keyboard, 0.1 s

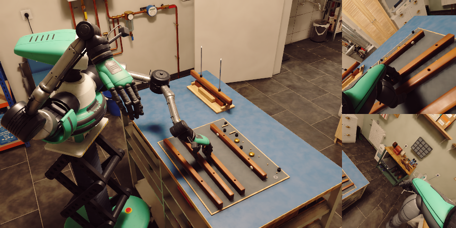R -151 502 753, 0 100 0, 70 0 -72, 96, tips 15 -12 123, 21 106 124, 4 106 125, -13 107 122, -28 104 102. L 99 1033 1086, 1 100 -1, -91 1 -42, 35, tips 15 -22 124, 21 -72 125, 4 -72 125, -13 -73 121, -27 -75 109. Base. Camera 1096, -3 58 81, 100 5 0

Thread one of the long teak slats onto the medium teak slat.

L> f7
